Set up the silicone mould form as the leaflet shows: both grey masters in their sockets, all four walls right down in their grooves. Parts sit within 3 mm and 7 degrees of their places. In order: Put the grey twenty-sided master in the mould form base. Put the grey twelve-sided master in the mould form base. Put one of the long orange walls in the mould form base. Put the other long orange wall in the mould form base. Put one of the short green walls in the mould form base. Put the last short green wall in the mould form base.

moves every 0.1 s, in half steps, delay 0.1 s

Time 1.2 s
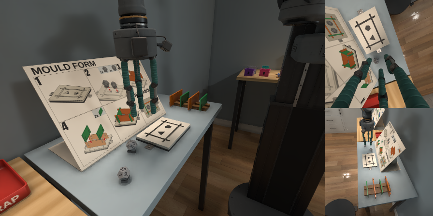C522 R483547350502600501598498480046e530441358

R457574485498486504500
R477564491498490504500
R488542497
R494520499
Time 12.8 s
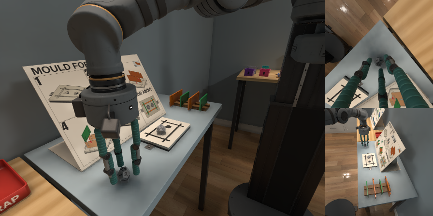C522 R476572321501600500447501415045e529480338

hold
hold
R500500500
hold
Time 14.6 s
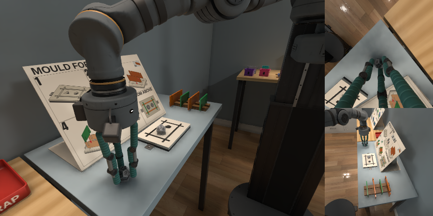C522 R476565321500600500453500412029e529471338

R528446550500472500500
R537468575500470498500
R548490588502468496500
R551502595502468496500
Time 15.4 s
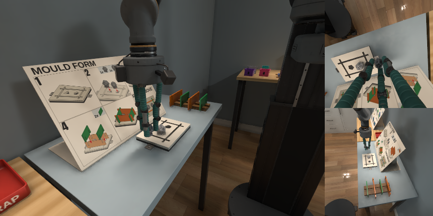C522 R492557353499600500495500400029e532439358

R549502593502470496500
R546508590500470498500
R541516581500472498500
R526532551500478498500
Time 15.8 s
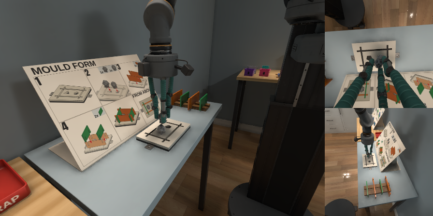C522 R504559375500600500521500402029e534435372

R510544517502484500500
R502536500502492500500
R498518498
hold
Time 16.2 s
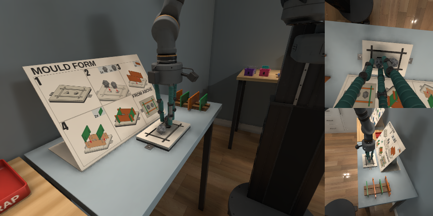C522 R505566377501600500528500404029e531440374

hold
R500500500
hold
hold
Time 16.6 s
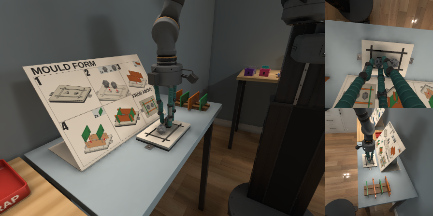C522 R505566377501600500528500404029e531440374

hold
hold
hold
R500502500
R500504500502500502500
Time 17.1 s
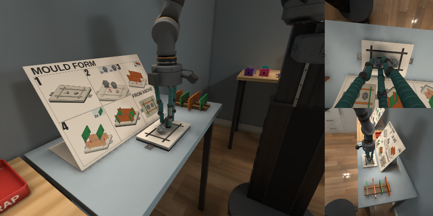C522 R505567377500600500528500404029e531440374

R500506500
R502508500
R500510500
R500510500
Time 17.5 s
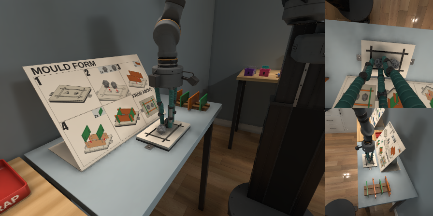C522 R505568377500600501528501404029e531441374

R500510500
R500508502
hold
hold
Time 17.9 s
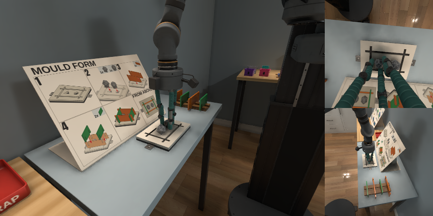C522 R505569377500600501528501404029e530442374

R500500500
hold
hold
hold
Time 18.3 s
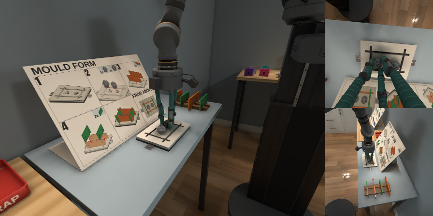C522 R505569377500600501528501404029e530442374

R500500500500500500511
hold
hold
hold
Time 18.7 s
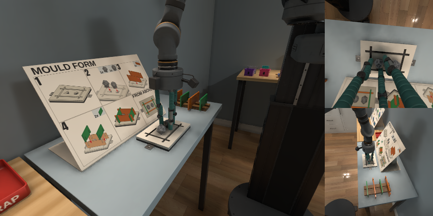C522 R505569377500600501528501404040e530442374

hold
hold
R500466500
R502434504
R507426527500504500500
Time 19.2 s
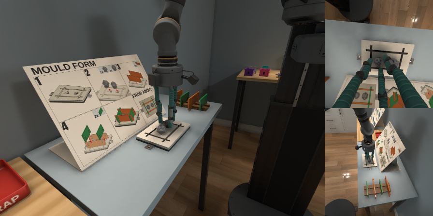C522 R505562377499600501528501404040e533436374

R514438554498508500500
R516464583498512498500
R520490603500514498500
R521500609500514498500
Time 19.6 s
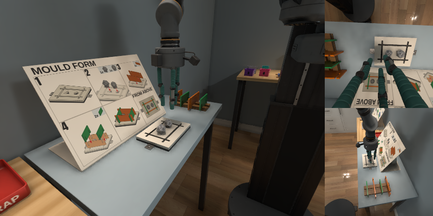C522 R508554394499600501520501402040e538429385

R521500607500512498500
R521500607500512500500
R521500607500514500500
R521500607500514500500
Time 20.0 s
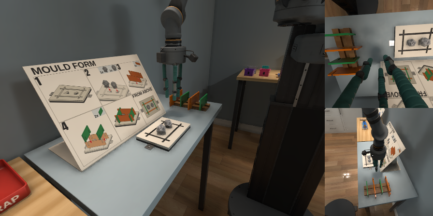C522 R513554417500600500510500401040e541430403

R521500607500512500500
R519500607500512500500
R520502601500512498500
R516506583500510498500
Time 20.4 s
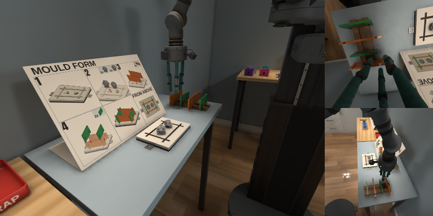C522 R517554440501600499501499400040e546433419

R511510560502508500500
R504510531
R503508508
hold
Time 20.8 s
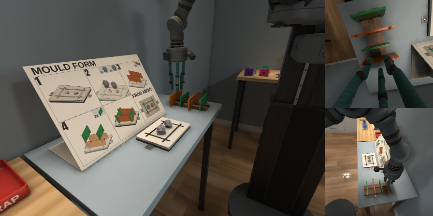C522 R519556448501600500497500400040e547436424

R500500500500500500500
hold
hold
R498518498500500500487
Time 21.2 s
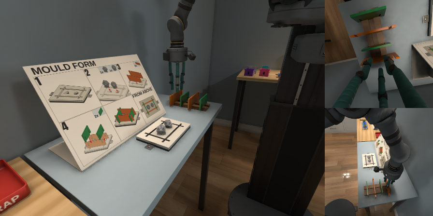C522 R519556448501600500497500400040e547436425

R500532496
R500534498
R500526500
R500514500
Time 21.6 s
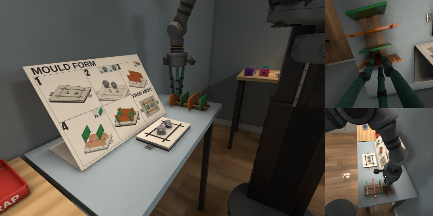C522 R519563448501600499497499400027e545441426

R500504500
hold
hold
R500500500500500500473
hold
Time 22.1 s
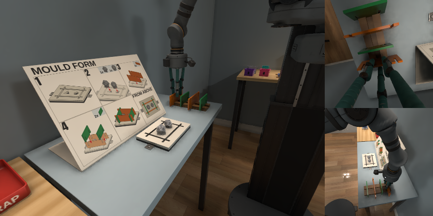C522 R519563448501600500497500400027e545441426

hold
hold
hold
hold
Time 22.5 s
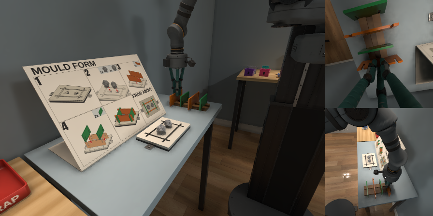C522 R519563448501600500497500400012e545441426

hold
hold
hold
hold
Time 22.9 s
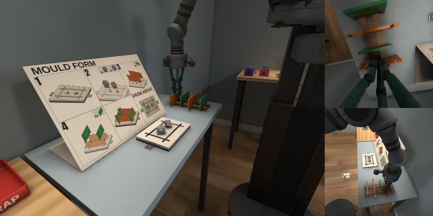C522 R519563448501600500497500400011e545441426

R500464500
R498430496
R493420473
R483430444500500498500
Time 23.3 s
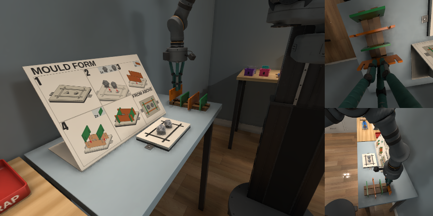C522 R518551446500600500497500400011e548433422

R472458418
R467486401502500498500
R466500395
R466500395
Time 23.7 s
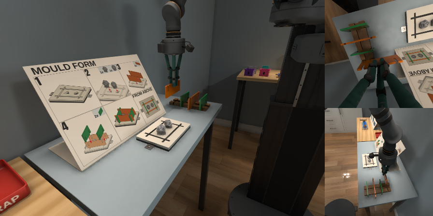C522 R512546426501600502497502400011e545428406

R466500397
R466500397
R466500395
R466500395500500500500
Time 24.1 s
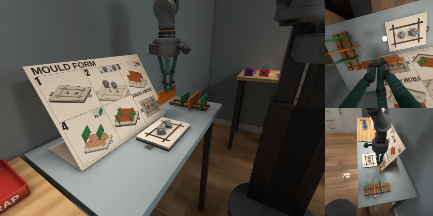C522 R504546403501600502497502400011e540428390

R466500397
R466502399
R469520408500500500500
R475540422
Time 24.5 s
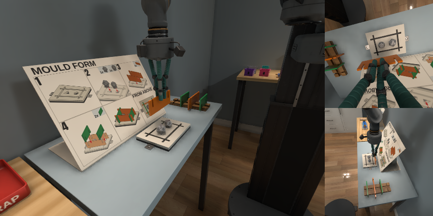C522 R497549380502600502497503400011e536431375

R483554454
R492554483
R498536500500500502500
R502516502
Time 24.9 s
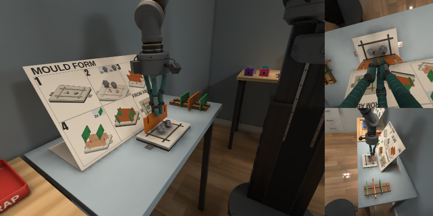C522 R495558376502600503497503400011e531439371

R502504500
hold
hold
hold
hold
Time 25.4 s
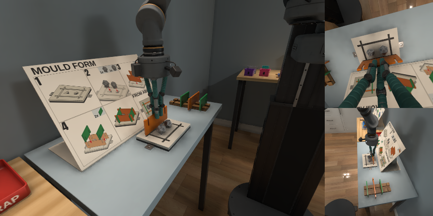C522 R495559376502600503497503400011e531439371

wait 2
R500502502
R500506504
R500506502
R500506500
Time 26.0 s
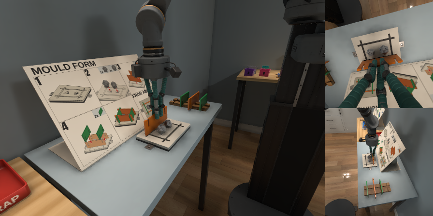C522 R495560376502600503497503400011e531440371

R500504498
R498504498
R498504498
R500506500
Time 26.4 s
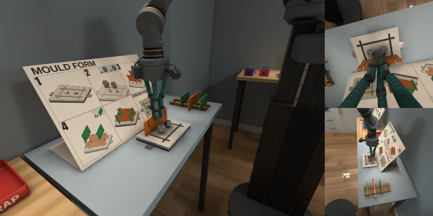C522 R495561376502600503497503400011e531441371

R502510502498500502500
R502510502496500503500
R502506502
hold
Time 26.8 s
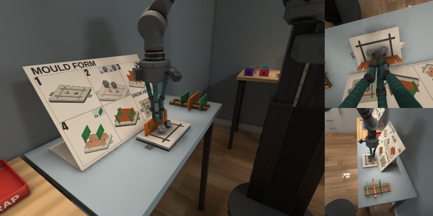C522 R495563376500600501497501400011e530441372

hold
hold
R500500500500500500516
hold
hold
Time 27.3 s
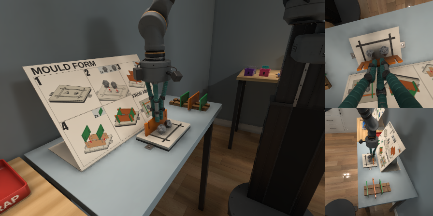C522 R495563376500600500497500400015e530441372

hold
hold
hold
hold
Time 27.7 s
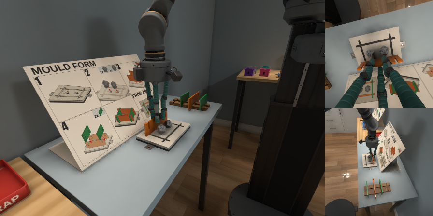C522 R495563376500600501497501400027e530441372

hold
R503470504
R510444513
R531452542
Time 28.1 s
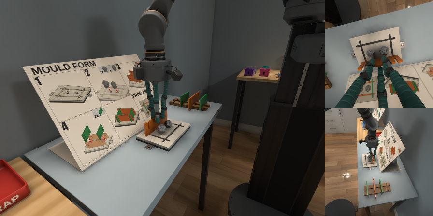C522 R496557377500600501497501400027e533436373

R552476569
R561492582
R563500582
R563502582
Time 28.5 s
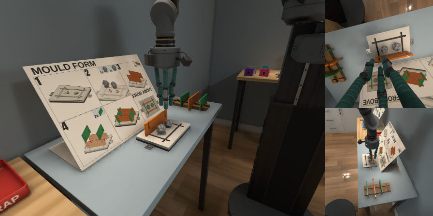C522 R507553391499600500497500400027e539429384

R563500582
R563500582500500498500
R565500582
R565500582
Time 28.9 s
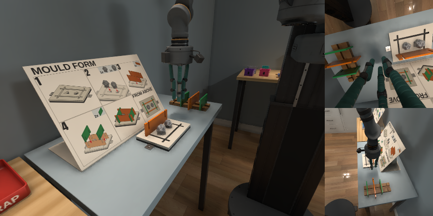C522 R520554409500600500497500400027e545426399

R563500582500500498500
R561500580
R559502578
R549506562
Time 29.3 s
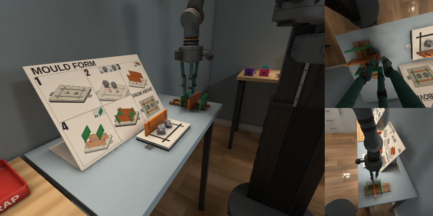C522 R535554429500600500497500400027e553425414

R535510544
R517510522
R505508507
R500504500
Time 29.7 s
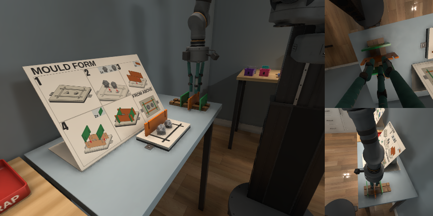C522 R540555435500600499497499400027e555426420

hold
hold
R500518498
R498536498e482526518
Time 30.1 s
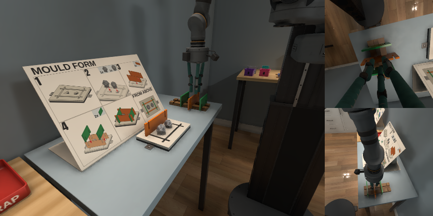C522 R540556435500600500497500400027e554428420

R498538498
R500528500
R500514500
hold
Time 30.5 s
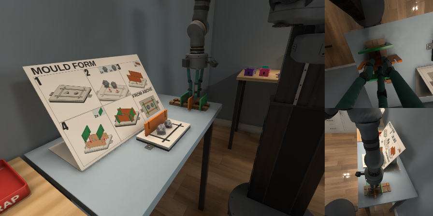C522 R540563434501600500497500400027e551433423

hold
R500500500500500500473
hold
hold
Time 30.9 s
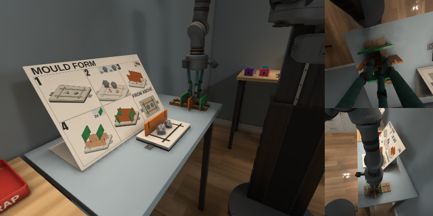C522 R540563434500600500497500400022e551433423

hold
hold
hold
hold
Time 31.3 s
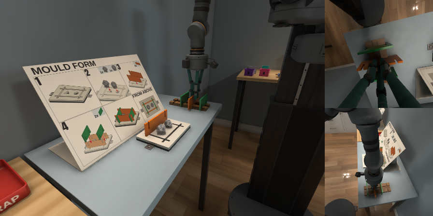C522 R540563434500600500497500400012e551433423

hold
hold
hold
R500464500
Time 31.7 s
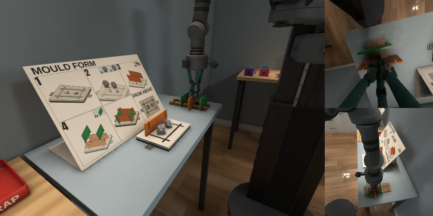C522 R540563434500600500497500400011e551433423

R498430496
R491418477500500498500
R480428451
R467456426
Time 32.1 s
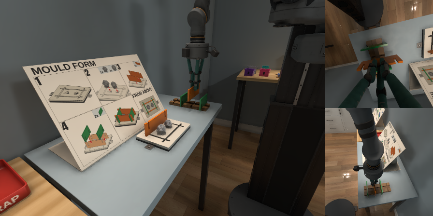C522 R538548430500600500497500400011e556420413

R457486408
R454500400
R454500400502500500500
R456500400
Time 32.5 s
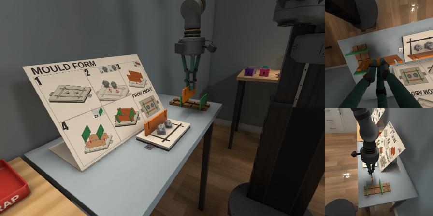C522 R527546406501600502497502400011e551419396

R455500402
R455500402
R453498402
R453498402
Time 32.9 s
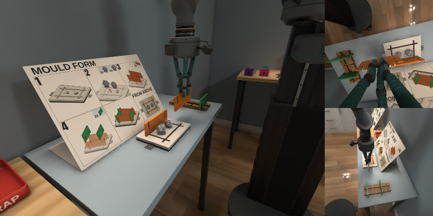C522 R518546388501600502497502400011e546421379

R457504402500500500500
R462524413
R468544430
R479556459500498502500
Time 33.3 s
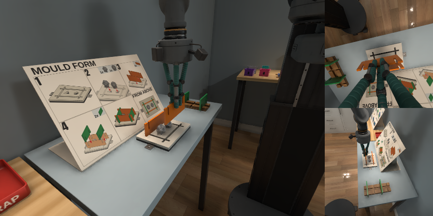C522 R510552368502600503497503400011e540427365

R491554487
R500536500500500502500
R502516502
hold
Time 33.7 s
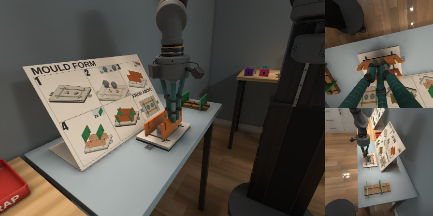C522 R509559367502600503497503400011e536433363

R500502500
hold
hold
hold
hold
